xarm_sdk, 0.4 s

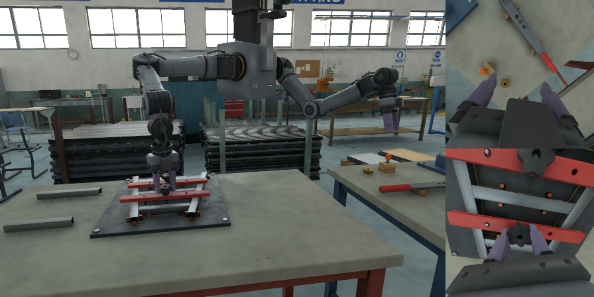R 155 -676 61, 0 0 -100, 34 94 0, 42. L 658 76 208, 24 -7 -97, -1 -100 7, 94. Base. Camera 858 -1142 409, -66 71 -25, 74 68 -2
right.set_servo_cartesian([154.8, -676.5, 60.6, -179.9, 0.1, 160.4])
right.set_gripper_position(376)
left.set_servo_cartesian([658.4, 76.5, 208.2, 175.9, -13.6, 0.5])
left.set_gripper_position(850)
base.move(0.0, 0.0, 0.0)

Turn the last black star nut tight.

right.set_servo_cartesian([153.8, -676.3, 60.4, -179.9, 0.1, 108.1])
right.set_gripper_position(288)
left.set_servo_cartesian([657.9, 76.3, 208.2, 175.8, -13.6, 0.5])
base.move(-0.1, -0.1, 0.0)
